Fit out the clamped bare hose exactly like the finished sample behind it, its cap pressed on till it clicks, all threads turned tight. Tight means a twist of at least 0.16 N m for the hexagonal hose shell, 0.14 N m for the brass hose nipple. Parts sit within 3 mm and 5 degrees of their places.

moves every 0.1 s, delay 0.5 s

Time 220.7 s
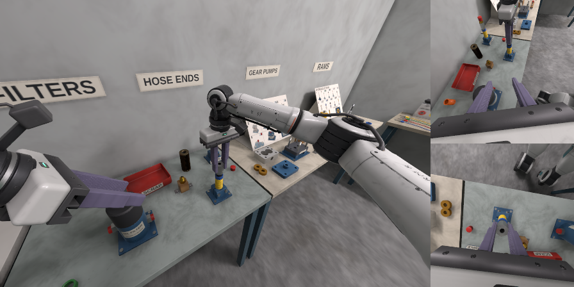C532 R505593354500600500416500446030e569538316 L454566305533579551584500445057e374551241

R501500500500553500500
R501500500500553500500
R501500500500553500500
R501500500500553500500
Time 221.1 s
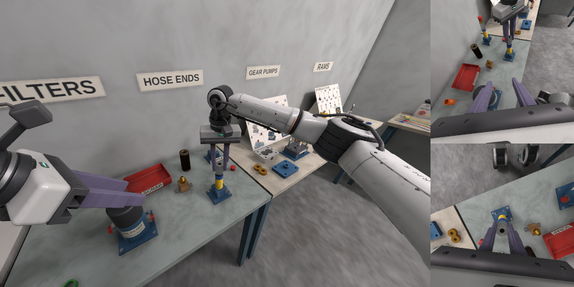C532 R505593354500600500401500516030e569538316 L454566305533579551584500445057e374551241

R501500500500553500500
R502500500500553499500
R502500499500553499500
R502500499500553500500
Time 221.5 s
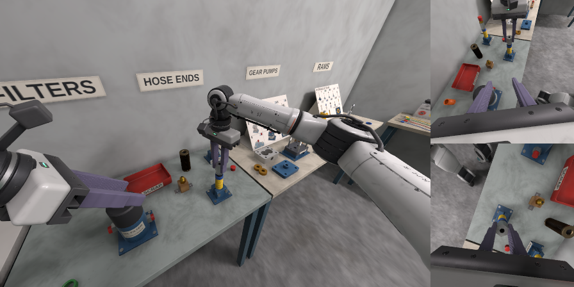C532 R505593354500600500435500576030e569539316 L454566305534579551584500445057e374551240

R502500499500553500500
R502500499500553499500
R501500498500552499500
R501500498500552500500
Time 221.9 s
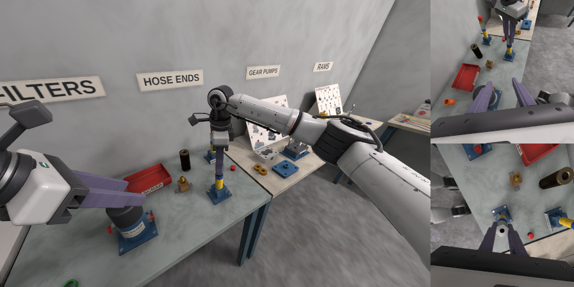C532 R505593354500600500510500599030e569539316 L454566305534579551584500445057e374551240

R501500498499553500500
R501500498499553500500
R501500498500553500500
R500500498499553500500
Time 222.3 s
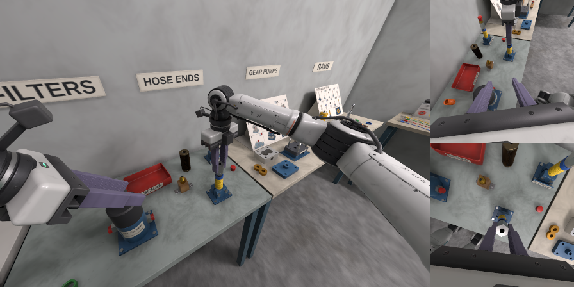C532 R505593354500600500579500562030e569540316 L454566305534579551584500445057e374551240

R500500498499553500500
R500500498500552500500
R500500498500552500500
R500500498500553500500
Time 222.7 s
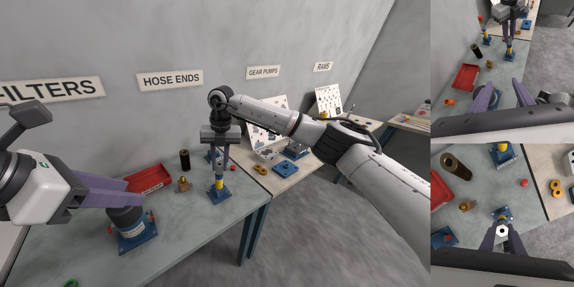C532 R505593355500600501599500486030e569541316 L454566305534579551584500445057e374551240

R499500498500549500500
R499500499500530500500
R499500499500511501500
hold
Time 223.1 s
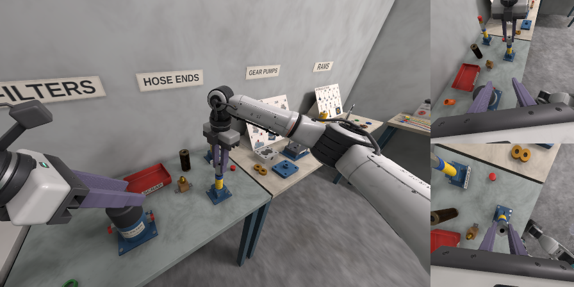C532 R505593354500600500559500419030e568541316 L454566305533579551584500445057e374551240

hold
R499500499500499500515
hold
hold
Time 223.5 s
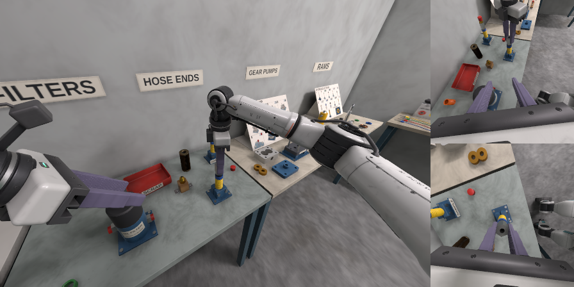C532 R505593354500600500505500400030e568542316 L454566305533579551584500445057e374551240

hold
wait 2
R500500500500496500500
R500500500500478500500
R500500500500458500500
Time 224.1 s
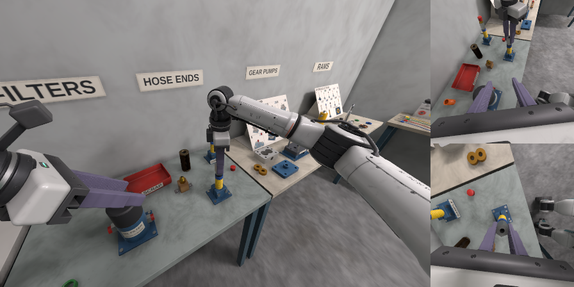C532 R505593354500600500505500400038e568542316 L454566305533579551584500445057e374551240

R500500500500449500500
R500500500500447500500
R500500501500447500500
R501500501500447500500
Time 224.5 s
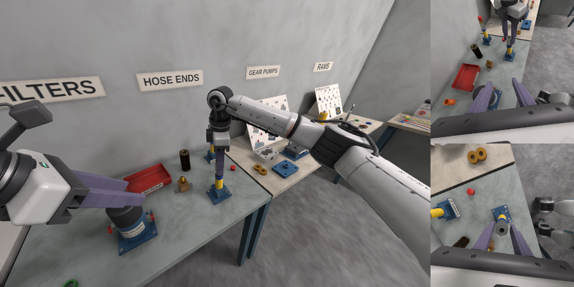C532 R505593354500600500507500400045e568542316 L454566305533579551584500445057e374551241

R500500500500447500500
R500500500500448500500
R500499500500448500500
R500500500500447500500
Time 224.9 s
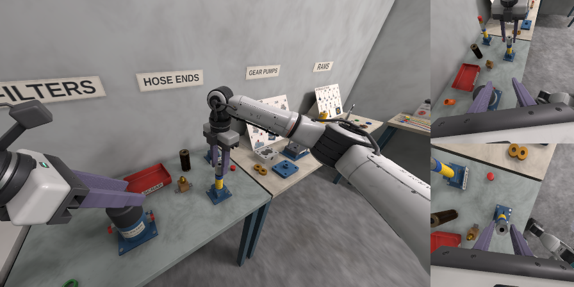C532 R505594354500600500571500429045e568541316 L454566305533579551584500445057e374551241

R500500500500447500500
R500500500500447500500
R500500500500447500500
R500500500500447500500
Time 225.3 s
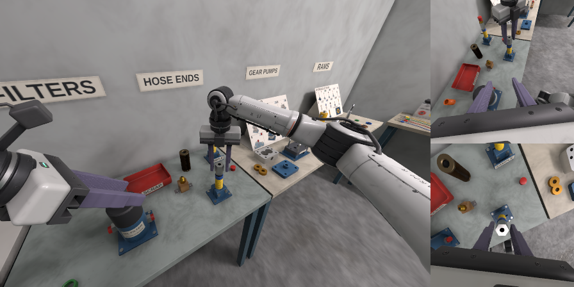C532 R505594354500600500600500502045e568541316 L454566305533579551584500445057e374551241

R500500500499447500500
R500500500499448500500
R500500500500448500500
R500500500500447500500
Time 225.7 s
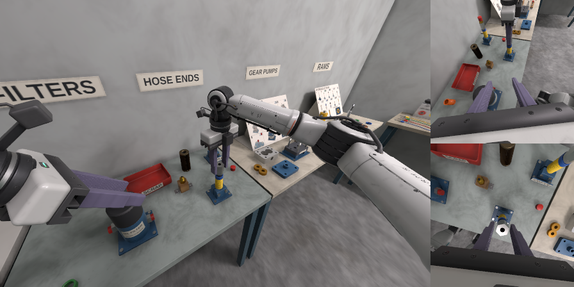C532 R505593354500600500560500580045e569540316 L454566305533579551584500445057e374551241

R500500500500447500500
R500500500500447500500
R500500500500447500500
R500500500500447500500
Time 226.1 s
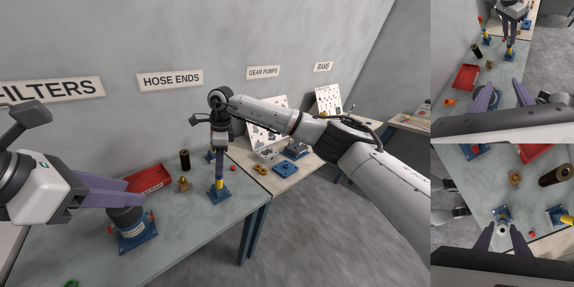C532 R505594354500600500494500600045e569539316 L454566305533579551584500445057e374551241

R500500500500447500500
R500500500500447500500
R500500500500448500500
R500500500500451500500
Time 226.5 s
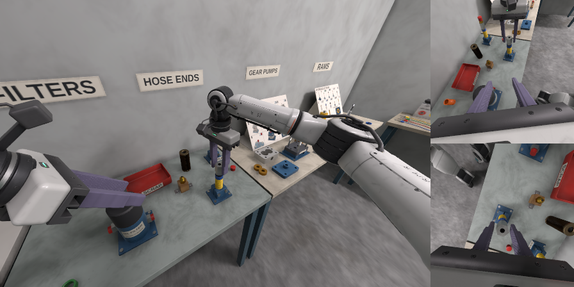C532 R505593354500600500424500565045e569539316 L454566305533579551584500445057e374551241

R500500500500469500500
hold
hold
R500500500500500500460
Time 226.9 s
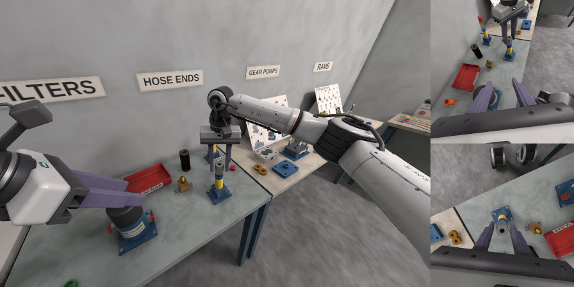C532 R505593354500600500402500480045e569538316 L454566305533579551584500445057e374551241

R500500500500500500460
R500500500500500500460
hold
R500500500500500500470
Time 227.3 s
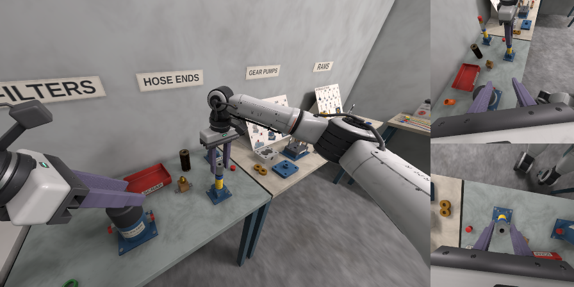C532 R505593354500600500416500446045e569538316 L454566305533579551584500445057e374551241

hold
R500500500500504500500
R500500500500523500500
R500500500500542500500
R500500500500551500500
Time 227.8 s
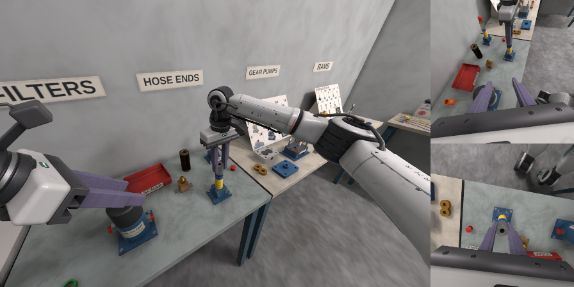C532 R505593354500600500416500445030e569538316 L454566305533579551584500445057e374551241

R500500500500553500500
R500500500500553500500
R501500500500553500500
R501500500500553500500
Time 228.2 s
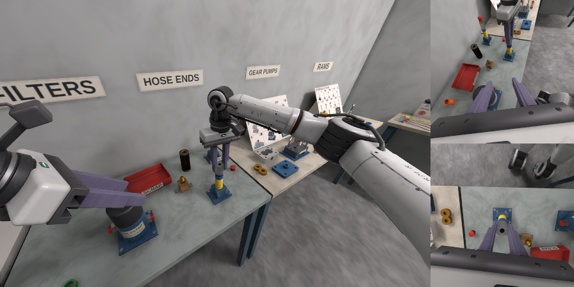C532 R505593354500600500406500467030e569538316 L454566305533579551584500445057e374551241

R501500500500553500500
R501500500500553500500
R501500500500553500500
R501500499500553500500
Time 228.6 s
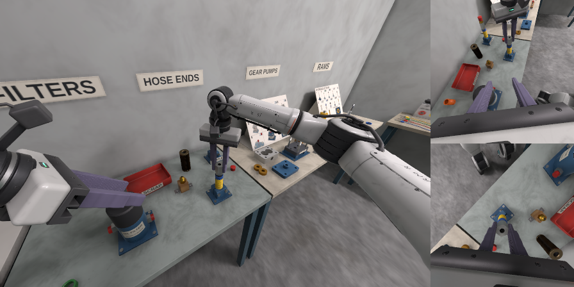C532 R505594354500600500410500545030e569539316 L454566305533579551584500445057e374551241

R501500499500553500500
R501500499500553500500
R501500499500553500500
R501500499500553500500
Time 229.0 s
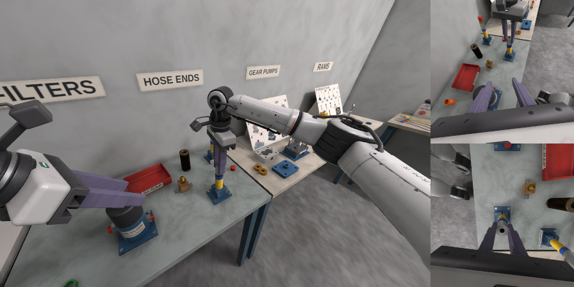C532 R505594354500600500470500595030e569539316 L454566305534579551584500445057e374551240

R501500499500553500500
R501500498500552500500
R501500498500552500500
R501500498500553500500
